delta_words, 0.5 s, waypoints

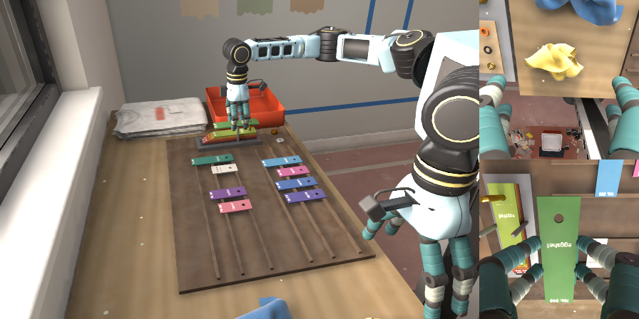R -12 500 1005, 0 100 -1, 22 -1 -98, 35, tips 19 -26 131, 19 26 131, -19 25 131, -19 -26 131. L 216 362 313, 0 100 0, -25 0 97, 112, tips 19 66 131, 19 -66 131, -19 -66 131, -19 66 131. Base. Camera 1434, -1 54 84, 100 1 0

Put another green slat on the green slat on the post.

R left 2 down 17 away 90 tipaway 0 close 15t500507498i500488497m500488497r500511497 L right 0 tipaway 0 B500500500
